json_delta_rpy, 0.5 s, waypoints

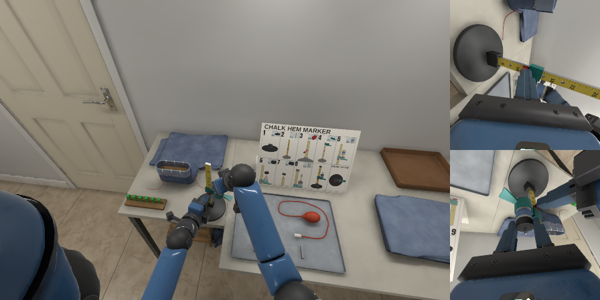R 540 181 992, 33 41 -85, -74 68 5, 36. L 511 229 929, 93 -2 -35, 35 -3 93, 0. Base. Camera 106 24 1671, 66 21 -72, 30 -95 0

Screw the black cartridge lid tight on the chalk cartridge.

{"right": {"position": {"x": -0.6, "y": 1.9, "z": -2.0}, "rotation": {"roll": -0.4, "pitch": 0.3, "yaw": -9.8}, "grip": 0.54}, "left": {"position": {"x": 1.1, "y": -0.2, "z": 0.5}, "rotation": {"roll": -0.3, "pitch": -0.6, "yaw": -0.5}}, "base": {"forward": 0.1, "left": -0.1, "turn_left": 0.0}}
